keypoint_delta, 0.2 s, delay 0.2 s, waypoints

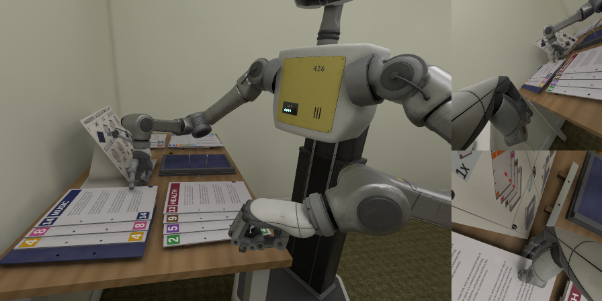R -314 401 733, -2 71 -70, 4 70 71, 22, tips 15 31 134, 25 70 135, 7 69 135, -11 43 72. L 53 307 348, -36 93 10, 89 37 -26, 0, tips 22 -48 87, 19 -51 134, 6 -47 80, -11 -43 72. Base. Camera 1180, 2 31 95, 100 -6 0

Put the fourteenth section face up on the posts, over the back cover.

R507484490497490496494476473t502510500i500500500m500495501r500501499 L500500500500500500500500500t500500500i500499501m500501501r500500500 B500500500
